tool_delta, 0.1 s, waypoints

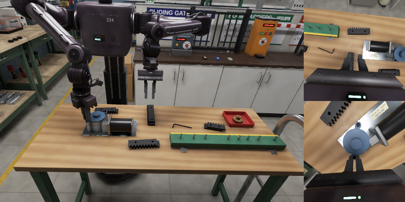R -270 505 631, 0 100 0, 83 0 -55, 8. L 9 418 696, 1 93 -37, -100 0 -2, 22. Base. Camera 587, 2 54 84, 100 -5 0

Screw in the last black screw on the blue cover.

R500499501500500546492 L500501500 B499500500
